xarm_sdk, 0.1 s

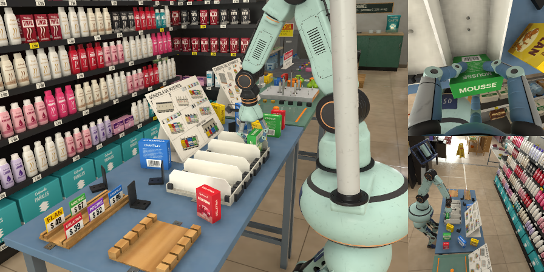R 314 -124 88, 0 -20 -98, -43 -89 19, 41, tips 0 -27 146, 22 10 145, -30 16 147. Base. Camera -194 1030 565, 50 -79 -35, -85 -53 -3
arm.set_servo_cartesian([314.4, -124.1, 88.0, 169.3, -4.9, -24.7])
arm.set_gripper_position(245)
arm.move_thumb(0.0, -26.9, 145.5)
arm.move_index(22.4, 10.0, 145.1)
arm.move_middle(-29.8, 16.2, 147.3)
base.move(0.0, 0.0, 0.0)

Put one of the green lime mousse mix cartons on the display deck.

arm.set_servo_cartesian([314.6, -123.8, 88.1, 169.3, -5.0, -24.7])
arm.set_gripper_position(270)
arm.move_thumb(0.0, -29.9, 145.5)
arm.move_index(25.4, 12.0, 145.1)
arm.move_middle(-31.8, 17.2, 147.3)
